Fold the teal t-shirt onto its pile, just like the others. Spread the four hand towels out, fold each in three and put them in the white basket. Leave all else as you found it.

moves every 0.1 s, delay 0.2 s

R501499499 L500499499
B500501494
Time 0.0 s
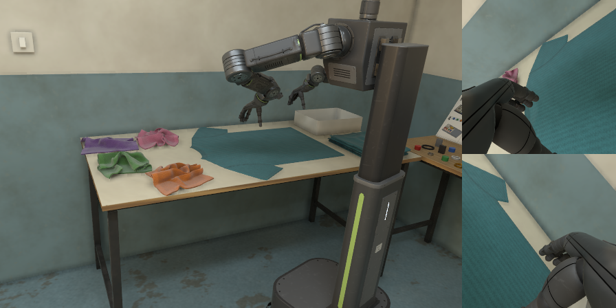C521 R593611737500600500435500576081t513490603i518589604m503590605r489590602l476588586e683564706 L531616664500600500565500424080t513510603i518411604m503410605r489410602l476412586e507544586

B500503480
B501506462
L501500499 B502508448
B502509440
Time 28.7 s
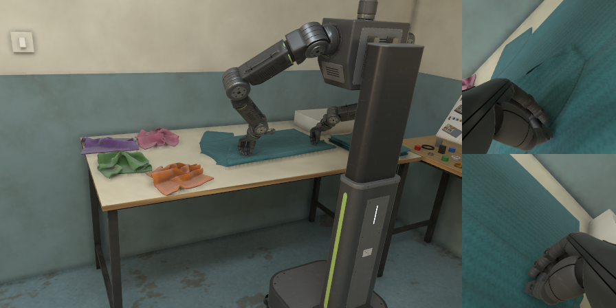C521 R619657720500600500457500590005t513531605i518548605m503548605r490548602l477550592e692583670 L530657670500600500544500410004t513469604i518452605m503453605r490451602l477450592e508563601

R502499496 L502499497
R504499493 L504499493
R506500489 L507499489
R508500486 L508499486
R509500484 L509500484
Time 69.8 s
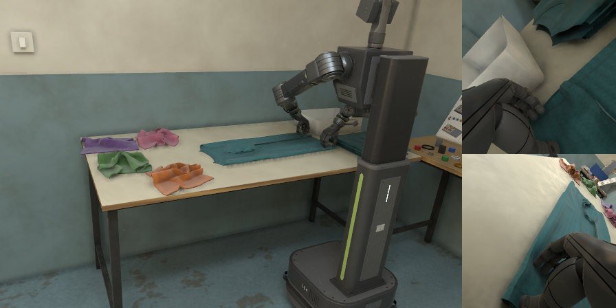C521 R638658718500600500412500453036t512515604i518563605m503563605r489562603l477564592e730604722 L611658768500600501411501454035t513485604i518437605m503438605r490437602l477435592e567588693

Rt500504500i500495500m500496500r500494500l500495500 Lt500496500i500504500m500504500r500504500l500504500
Rt500505500i500495500m500496500r500495500l500495500 Lt500495500i500504500m500504500r500504500l500504500
Ri500495500m500496500r500494500l500495500 Lt500495500i500504500m500504500r500504500l500504500
Rt500505500i500494500m500496500r500494500l501495500 Lt500495500i500504501m500504501r500504500l500505500
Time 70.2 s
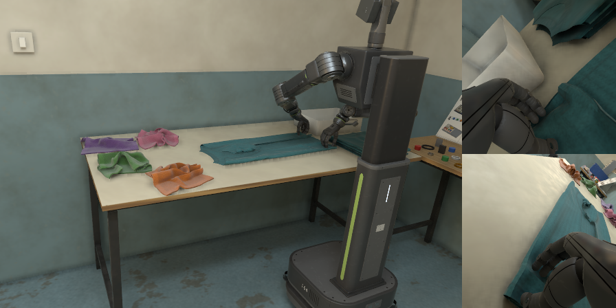C521 R638658718500600500412500453028t512518604i518558605m503558605r489555602l476558592e730604722 L611658768500600500411500454028t513482605i517441605m503443605r490442602l477439592e567588693

Rt500505500i500494500m500496501r500494500l501495500 Lt500494500i500504501m500504501r500504500l500506500
Rt501506500i500494500m500496501r500494500l500495500 Lt500494500i500505500m500504501r500504500l500506500
Rt501506500i500493500m500495500r500494500l500495500 Lt500494500i500508500m500505500r500504500l501506500
Rt501507500i500493500m500494500r500494499l500495500 Lt500494500i500508500m500506500r500504500l501506500
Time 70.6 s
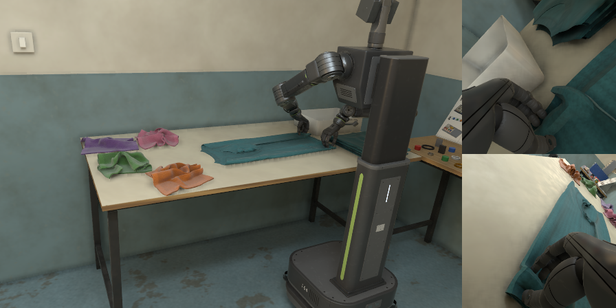C521 R638658718500600500412500453019t512522605i518553606m503553605r489548603l477552592e730604722 L611658768500600501411501454019t513477605i517445606m503447605r490447602l476445592e567588693

Rt500507499i500492499m500494499r500493499l500495500 Lt500493499i500508499m500506499r500504500l500506500
Rt500508500i500491499m500495500r500494499l500495500 Lt500492499i500509499m500506500r500504500l500506499
Rt500508499i500491498m500495500l500495500 Li500506499m500506500r500504500l500506499
Rt501503499m500495500l500495500 Lt500496499i500504499m500506500r500504500l500506500
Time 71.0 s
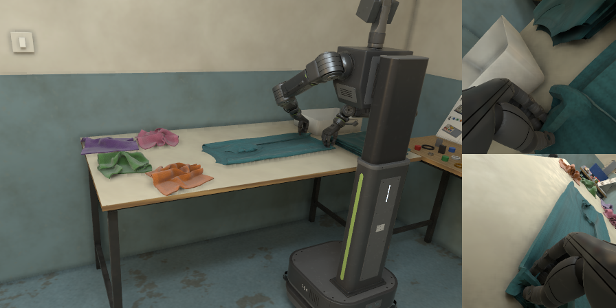C521 R638658718500600500412500453009t512525605i518547606m503547605r489542603l477545592e730604722 L611658768500600501411501453009t512474605i518451607m503453605r490452602l477453592e567588693

Ri499497499m500494500 Li500503498m500507499r500505500
Rm500494499 Lt501490498i500508498m500503499r500507500l500503500
Rt501512497i499495498m500498498 Lt502481495i499511496m501504497
Rt502520494i499491496m501498497 Lt503474491i499514494m501506496
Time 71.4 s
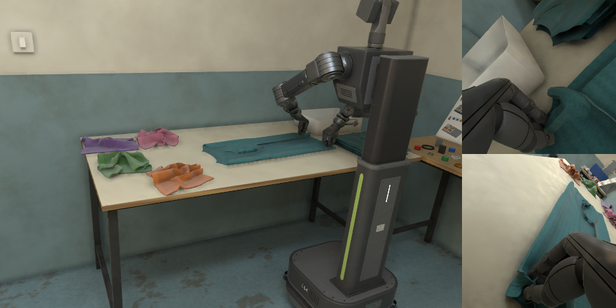C521 R638658718500600500412500453006t512524605i518543606m503542606r489539602l476540592e730604722 L611658768500600501411501454006t512475606i518455606m503457606r490457602l476459592e567588693

Rt503527491i499488495m501496497 Lt503473489i498515494
Rt503528490
hold
hold
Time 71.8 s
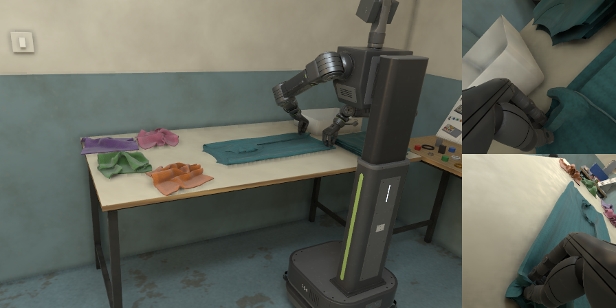C521 R638658718500600500412500453003t511526605i515541605m503542605r489539602l476540592e730604722 L611658768500600500411500453003t512472605i518456606m503457606r490461602l476460592e567588693

R499496499 L499497498
R498491498i502487495m500495497 L498491497t503474490
R497483497 L496483496
R495477496m501494497 L494477496m501507496e484487499
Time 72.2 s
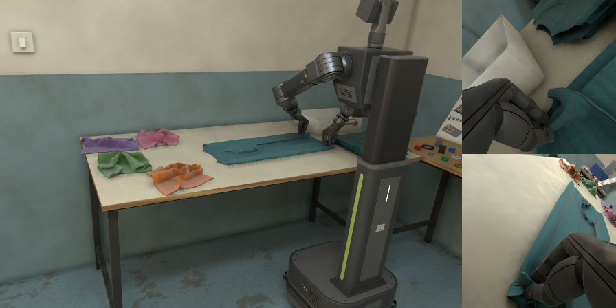C521 R638657718500600500412500453003t511527605i515542605m503542605r489540602l476540592e730604722 L611657768500600500411500453003t513472605i519457606m503457606r490461603l476460592e567588693

R493474495 L492474495
R492474494 L491474494
R490474493 L489474494t502474489
R489475493 L489475493
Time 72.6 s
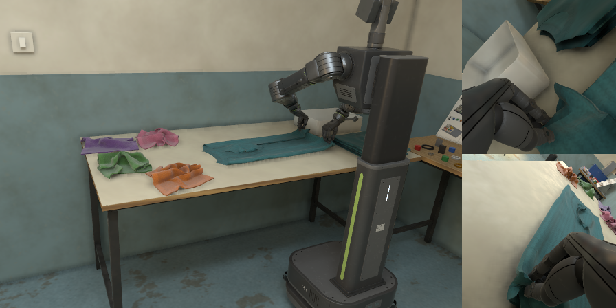C521 R636650717500600500412500453003t512527605i517542605m504543605r489539602l476540592e729603724 L609650766500600500412500453003t513472605i519457606m504457606r490461603l476460592e561584692

R489479494 L489478493
R491484494 L491483494
R494490496
L497495498
